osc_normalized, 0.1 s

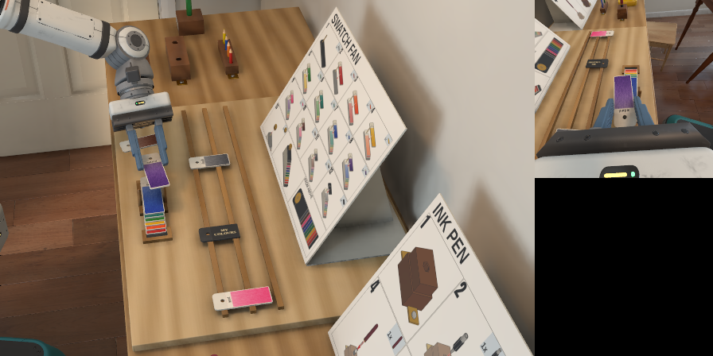R 542 56 83, 30 -69 -66, -92 -39 -2, 35. Camera 861 -1154 1003, -7 79 -61, 100 9 0

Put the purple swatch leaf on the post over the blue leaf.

[-0.004, -0.023, -0.007, 0.000, -0.003, -0.043, 0.55]
